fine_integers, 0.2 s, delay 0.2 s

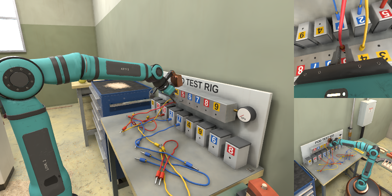R 695 -90 195, 61 -23 -76, 35 94 0, 14. Camera -60 -607 479, 68 68 -28, 70 -71 -2
69482,-8975,19453,4357,23989,-1600,1440

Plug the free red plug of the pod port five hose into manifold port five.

71734,-9716,19628,4231,23664,-1663,36
